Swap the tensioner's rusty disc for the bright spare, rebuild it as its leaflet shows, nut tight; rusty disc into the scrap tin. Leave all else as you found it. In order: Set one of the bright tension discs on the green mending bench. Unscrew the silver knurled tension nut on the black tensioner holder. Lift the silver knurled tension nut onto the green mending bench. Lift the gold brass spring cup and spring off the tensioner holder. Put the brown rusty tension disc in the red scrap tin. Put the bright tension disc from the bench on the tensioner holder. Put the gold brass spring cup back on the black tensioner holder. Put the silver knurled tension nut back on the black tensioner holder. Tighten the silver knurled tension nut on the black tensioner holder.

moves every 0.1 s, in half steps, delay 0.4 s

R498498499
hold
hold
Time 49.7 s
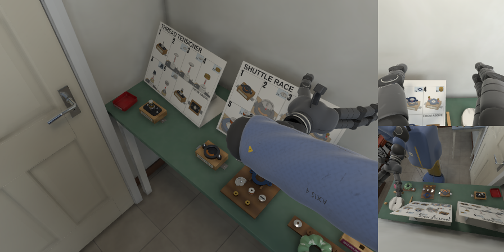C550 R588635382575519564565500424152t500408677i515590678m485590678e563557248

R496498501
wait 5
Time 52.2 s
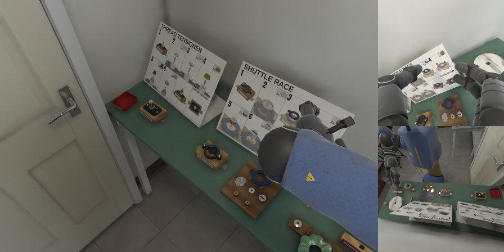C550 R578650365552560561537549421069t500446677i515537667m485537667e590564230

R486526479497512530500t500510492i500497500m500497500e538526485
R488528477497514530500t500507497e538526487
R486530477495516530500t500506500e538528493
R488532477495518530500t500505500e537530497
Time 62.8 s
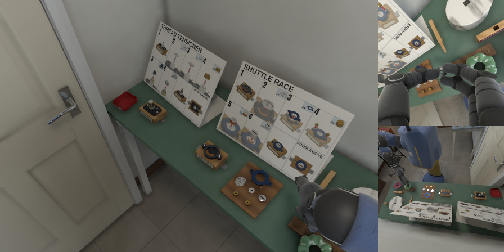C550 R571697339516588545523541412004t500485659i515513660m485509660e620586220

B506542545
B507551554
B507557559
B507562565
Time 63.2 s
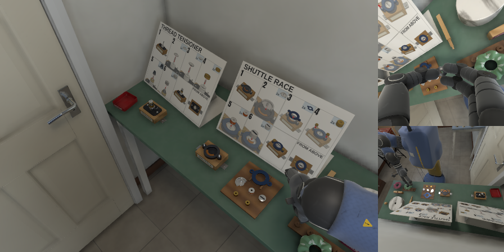C550 R564697348514588546527541413004t500485659i515513660m485509660e619586230

B507564568
B507566570
B507565568
B507561564
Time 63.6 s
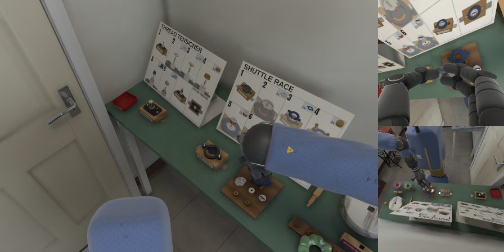C550 R533697383506588547541541418004t500485659i515513660m485509660e608586273

B507555557
B506547550
B505538540
B504528529
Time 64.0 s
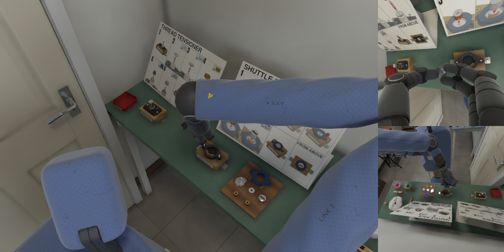C550 R494697414498588547555541427004t500485659i515513660m485509660e585585324

B502517518
hold
hold
hold
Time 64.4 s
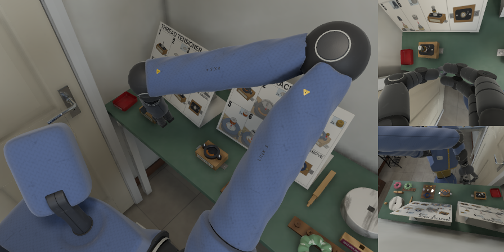C550 R455697435490588546566540437004t500485659i515513660m485509660e561585359

R497500501
hold
hold
hold
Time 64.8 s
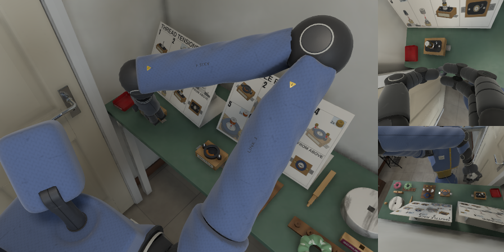C550 R450697437489588546568541439004t500485659i515513660m485509660e556585366

R515508500492500498500
R533520502483500494500
R549532505473500493500
R557536506469500492500
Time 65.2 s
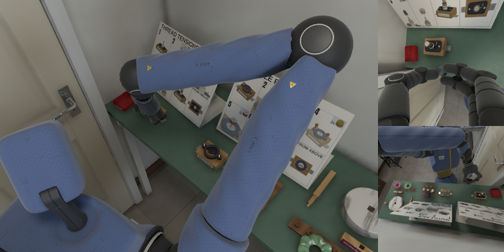C550 R450697437489588546568541439004t500485659i515513660m485509660e556586366

R561540507467500492500
R561540505465500491500e505520518
R557540506467500492500m500498499
R551538506471500491500
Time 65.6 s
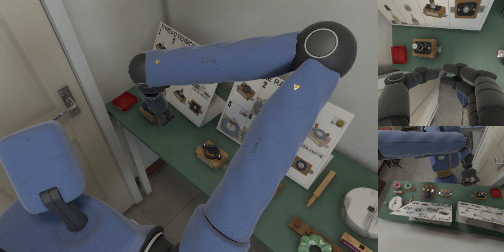C550 R459703438492594533569529433003t500485659i515513660m485509660e559589367

R537540503480500491500
R523540501487500494500
R508536501
R501530498
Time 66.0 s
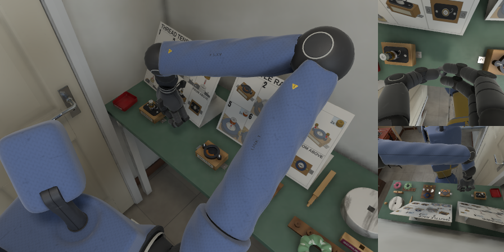C550 R472712438497600508570508429003t500485659i515513660m485509660e561594371

R498516499
hold
R496498499500500500500
hold
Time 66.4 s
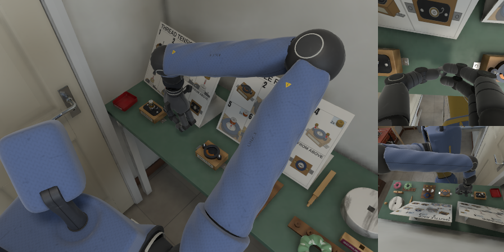C550 R477721438500600500570500429003t500485659i515513660m485509660e560599376

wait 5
Rt500499500i500501501m500501501
Rt500491504i500511505m500513505
Rt500480507i500521507m500521508
Rt500476507i500522507m500527507
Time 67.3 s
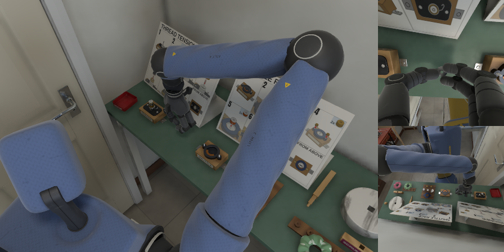C550 R477723438500600500570500429003t500485659i515513660m485509660e560600377

Ri500519505m500522504
Rm500513502
Ri500505501
hold
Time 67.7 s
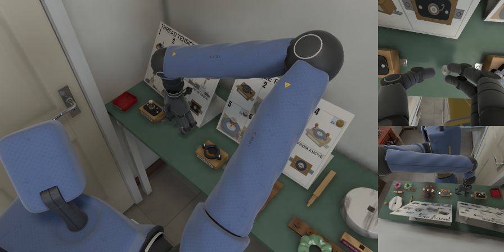C550 R477723438500600500570500429022t500476662i515522664m485520665e560600377

hold
hold
R496498499
Rt500499501
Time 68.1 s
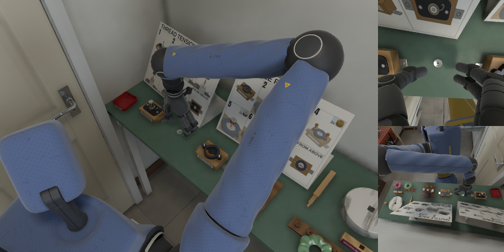C550 R477723438500600500570500429059t500459667i515540669m485540669e560600377

hold
hold
hold
hold
Rt500498502i500503502m500502502
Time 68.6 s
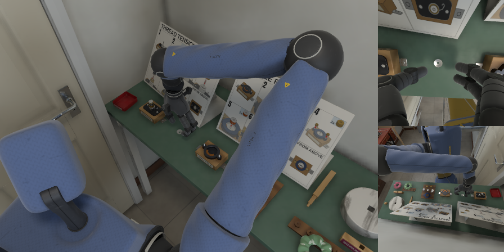C550 R477723438500600500570500429060t500458668i515540669m485541669e560600377

Rt500486508i500514507m500514507
Rt500468511i500526510m500525510
Rt500461507i500536507m500536507
Rt500469502i500532503m500531503
Rt500483499i500519500m500519500
Rt500491498i500512498m500512498
Rt500495498
hold
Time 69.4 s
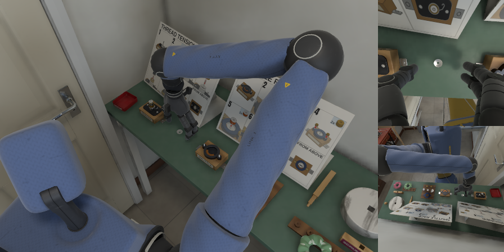C550 R477723438500600500570500429117t500427679i515567679m485567679e560600377

R496488499500504500500t500508500i500491500m500492500
R495474496500510500500t500512500i500488500m500488500
R495464496500516500500t500512500i500489500m500489500e498484487
R493462496500518500500t500509499i500490499m500490499e497482484
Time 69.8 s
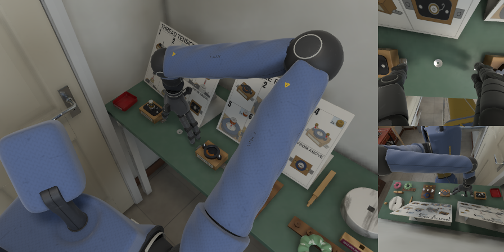C550 R477723438500600500570500429152t500409677i515589678m485589678e560600377

R490460497502522501500t500507500i500489500m500489500
R490458499502526501500t500506500i500489500m500489500
R489458501502528501500t500506500i500488500m500488500
R487460500504532501500t500507500i500488500m500489500
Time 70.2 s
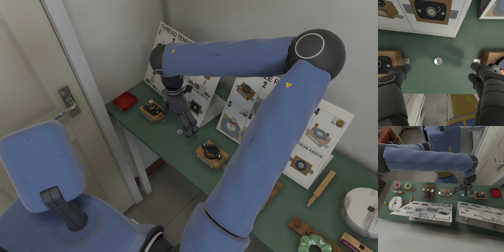C550 R476718438500600500565500424136t500419677i515578678m485578678e560598375

R484464503506534502500t500508500i500488500m500489500
R480470508510538503500t500508500i500488500m500488500
R479476512511542506500t500509500i500488500m500488500
R479478512511542506500t500509500i500488500m500488500e503500499
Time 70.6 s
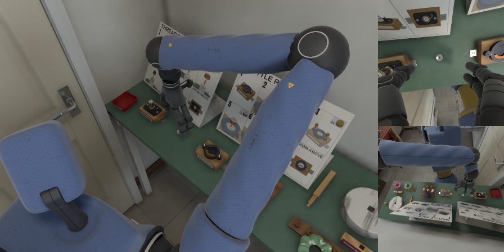C550 R475709438499600502550502413114t500428677i515565678m485565678e560594372

R479482512511542506500t500509500i500488500m500488500e501498498
R477484512512542508500t500509500i500488500m500488500e504504501
R477486512511542510500t500509500i500488500m500488500
R479484514510542509500t500511500i500488500m500488500
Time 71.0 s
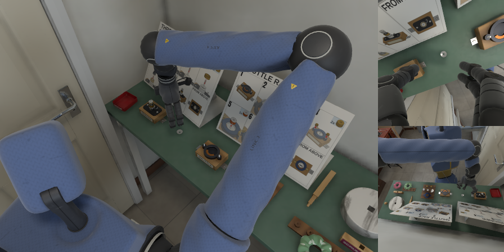C550 R471703440498600508522509403090t500438677i515550678m485551678e560594371

R478484516509542511500t500512500i500488500m500488500
R477486518509542511500t500512500i500495500m500494500
R477488518507544511500t500513500i500495500m500494500
R477488518506548513500t500513500i500496500m500496500e492506512
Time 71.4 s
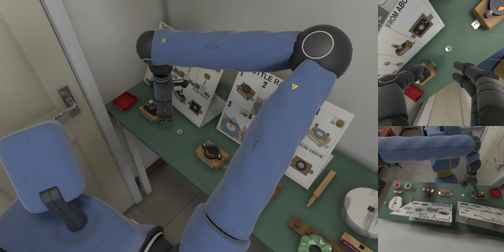C550 R467700443497598517489517402064t500449677i515536678m485536678e560593371

R477488520504548514500t500506500i500499500m500499500e490506511
R476488522501550515500t500503499i500495499m500496499e488508517
R477492524500550515500t500504500i500499500m500499500e485508520
R477494524498550514500t500504499i500498499m500498499e474488510
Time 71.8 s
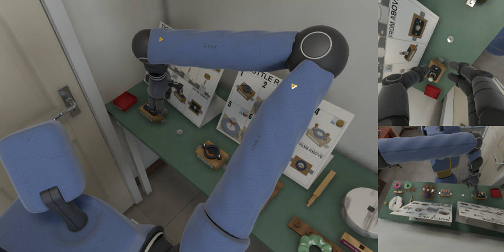C550 R463697447496597524456520412039t500464677i515526678m485526678e559595373

R477494524494548513500t500505499i500498499m500498499e465480505
R479492525492548512500t500501500i500499500m500499500e468492515
R481496526493548510500t500503499i500498500m500498500
R483498526491546508500t500501501i500502501m500501501e471508526
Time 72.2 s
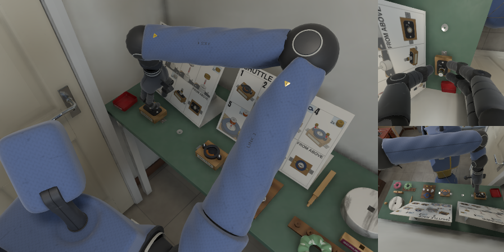C550 R459695453495596527425515436028t500472677i515522678m485522678e556595377

R484500524489542507500e458488514
R484500524487542506500e458486514
R484498522488542505500m500501500e461500523
R486502525488542505500e456494519
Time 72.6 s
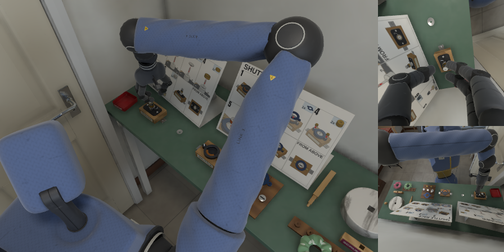C550 R455694458496597523406504467023t500476676i515521678m485521678e548593380

R486504525489540503500e451488516
R486500523489540501500e455500521
R487502521489538501500e461508523
R489504520491532501500e458496514
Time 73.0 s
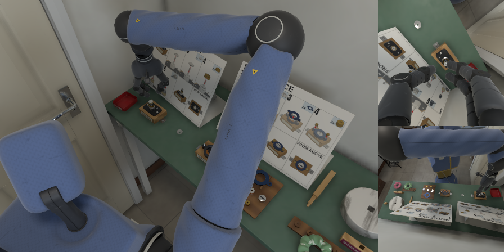C550 R452694464498599515400498499023t500476677i515522678m485522678e539591384

R490504518492528499500e459494510
R489504513494526500500e465504516
R490508511496520499500e481514519
R494510506496512499500
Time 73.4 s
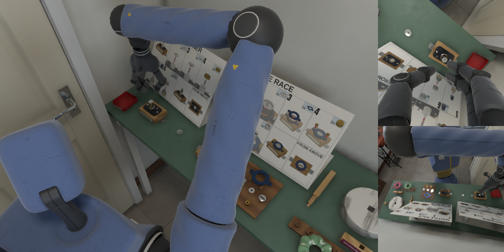C550 R449696469499600506405497530023t500476677i515522678m485522678e529590388

R496512501
R498512499500502500500
R498510499
hold
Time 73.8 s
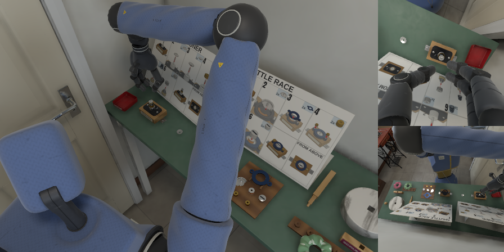C550 R448697473500600501412500548023t500476677i515522678m485522678e522590391

hold
hold
hold
hold
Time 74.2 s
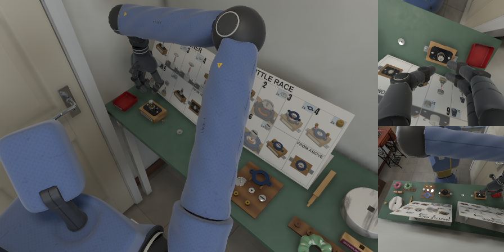C550 R448700473500600500413500550023t500476677i515522678m485522678e522592392

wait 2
R497516491
R495532482
R495538482
R497534484
R495532488
R496526494e503514509
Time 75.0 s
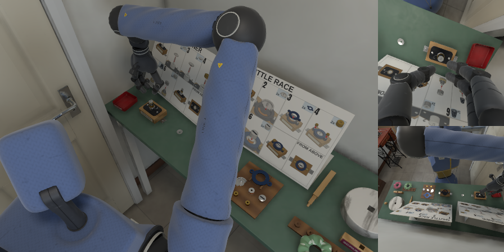C550 R448702472500600500413500550023t500476677i515522678m485522678e522593393

R496522499e499512508
R498518499e501512509
R499512497
hold
